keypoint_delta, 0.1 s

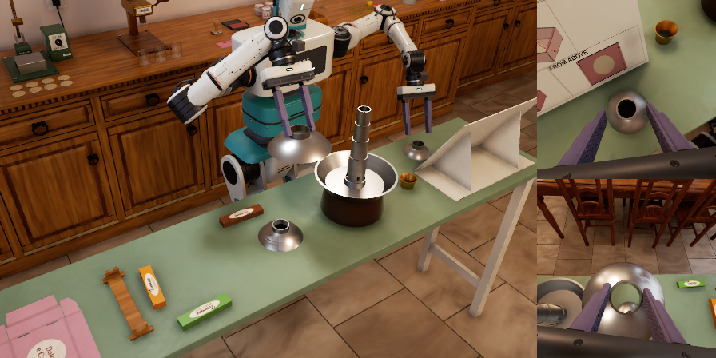R 83 650 1107, 23 82 -53, -92 2 -39, 56. L 555 934 1584, 10 88 -46, -98 0 -21, 70. Base. Camera 1017, 0 59 81, 100 0 0

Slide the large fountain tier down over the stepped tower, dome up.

R532468518502498508527498503 L500500500 B500500500
